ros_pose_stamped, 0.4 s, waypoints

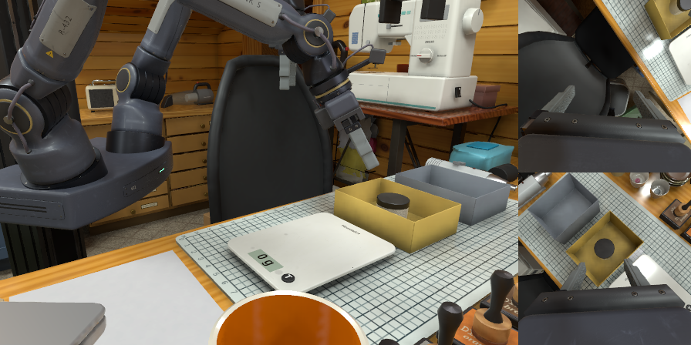R 678 -134 138, 50 5 -86, 10 -100 -1, 71. L 505 93 245, 0 0 -100, 0 -100 0, 110. Camera 621 -782 305, -20 93 -31, 98 21 0
right_pose: {position: {x: 0.6778, y: -0.1336, z: 0.1377}, orientation: {x: -0.964, y: -0.047, z: -0.260, w: 0.016}}
right_gripper: {position: 0.0706}
left_pose: {position: {x: 0.5054, y: 0.0927, z: 0.2452}, orientation: {x: -1.000, y: 0.000, z: 0.001, w: 0.000}}
left_gripper: {position: 0.1100}

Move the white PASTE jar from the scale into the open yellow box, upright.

right_pose: {position: {x: 0.6668, y: -0.1346, z: 0.1449}, orientation: {x: -0.965, y: -0.046, z: -0.258, w: 0.016}}
left_pose: {position: {x: 0.5056, y: 0.0929, z: 0.2451}, orientation: {x: -1.000, y: 0.000, z: 0.000, w: 0.000}}
